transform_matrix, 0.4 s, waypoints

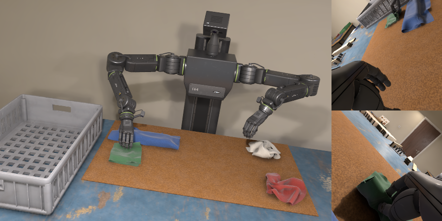R 572 -325 24, 25 7 -97, 93 25 26, 0, tips 15 38 103, 17 52 104, 3 46 105, -11 46 103, -24 47 92. L 445 211 108, 0 0 -100, -64 77 0, 41, tips 13 -13 105, 18 -65 105, 4 -66 105, -10 -66 102, -23 -68 92. Base. Camera 1856 -92 807, -91 -6 -41, -11 99 10
right matrix: -0.257 0.934 0.249 0.572 0.966 0.248 0.067 -0.325 0.000 0.258 -0.966 0.024; gripper: 0.000; thumb: 0.015 0.038 0.103; index: 0.017 0.052 0.104; middle: 0.003 0.046 0.105; ring: -0.011 0.046 0.103; little: -0.024 0.047 0.092
left matrix: -0.769 -0.639 -0.001 0.445 -0.639 0.769 -0.004 0.211 0.003 -0.002 -1.000 0.108; gripper: 0.041; thumb: 0.013 -0.013 0.105; index: 0.018 -0.065 0.105; middle: 0.004 -0.066 0.105; ring: -0.010 -0.066 0.102; little: -0.023 -0.068 0.092
base: 0.000 0.000 0.000

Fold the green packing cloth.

right matrix: -0.257 0.934 0.249 0.567 0.966 0.248 0.067 -0.327 0.000 0.258 -0.966 0.026; gripper: 0.041; thumb: 0.012 0.012 0.105; index: 0.018 0.067 0.105; middle: 0.004 0.067 0.105; ring: -0.011 0.066 0.102; little: -0.023 0.067 0.092
left matrix: -0.769 -0.639 -0.001 0.445 -0.639 0.769 -0.005 0.211 0.004 -0.003 -1.000 0.108; middle: 0.003 -0.066 0.105; ring: -0.011 -0.066 0.102
